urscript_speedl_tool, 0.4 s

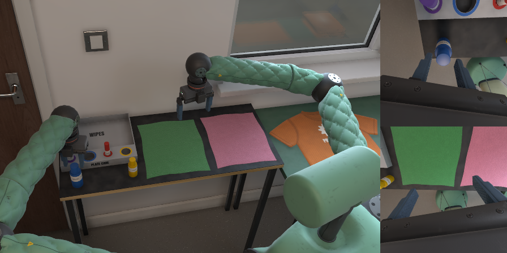R 79 971 1123, 0 100 0, 88 0 48, 110. L -338 1071 932, 0 100 0, 100 0 -2, 46. Base. Camera 1188, 5 68 73, 100 -7 0

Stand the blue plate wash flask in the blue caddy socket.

speedl(in_tool([0.000, -0.001, 0.000, 0.00, 0.00, 0.00]), a=5) # right
rq_move(0) # right
speedl(in_tool([0.001, 0.000, 0.053, 0.00, 0.00, 0.00]), a=5) # left
rq_move(149) # left
set_base([0.000, 0.000, 0.000])
